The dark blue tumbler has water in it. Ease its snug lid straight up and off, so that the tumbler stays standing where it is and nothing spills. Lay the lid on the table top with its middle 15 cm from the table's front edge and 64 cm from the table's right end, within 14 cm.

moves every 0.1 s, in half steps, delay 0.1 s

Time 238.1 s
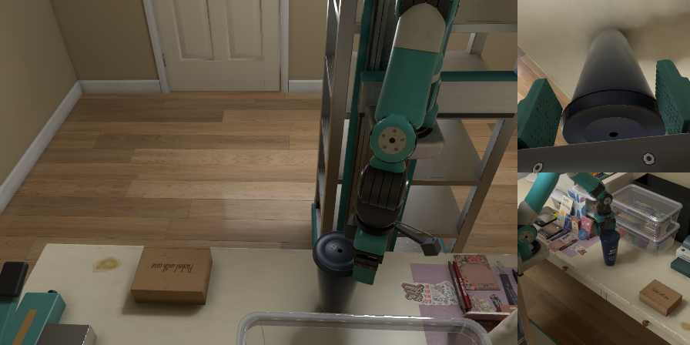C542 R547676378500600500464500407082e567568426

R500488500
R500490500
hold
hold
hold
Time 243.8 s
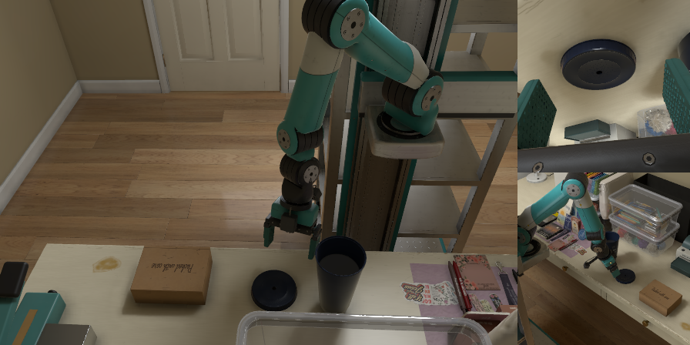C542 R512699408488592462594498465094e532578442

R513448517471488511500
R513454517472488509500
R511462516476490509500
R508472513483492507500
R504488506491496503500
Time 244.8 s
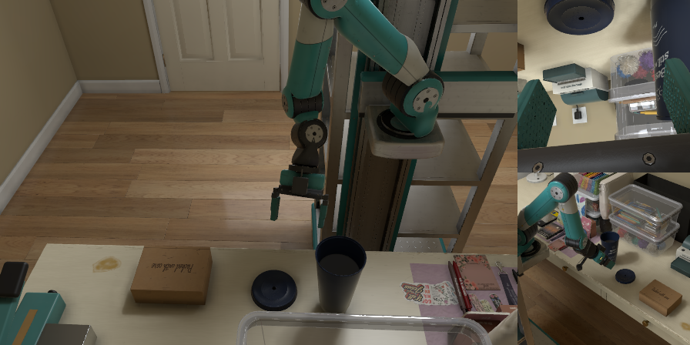C542 R516686413484577438597500476094e530574457

hold
hold
hold
hold
hold
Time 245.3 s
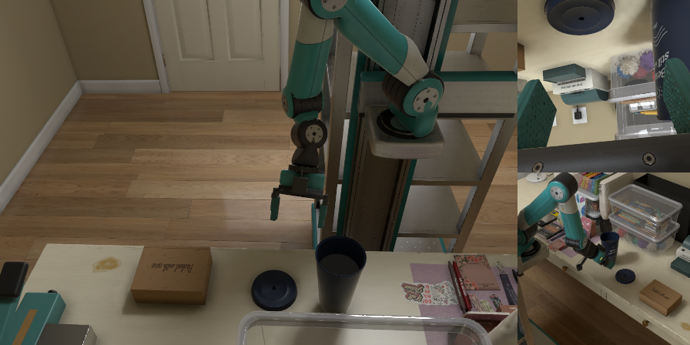C542 R516686413484577438597500476094e530574457

done
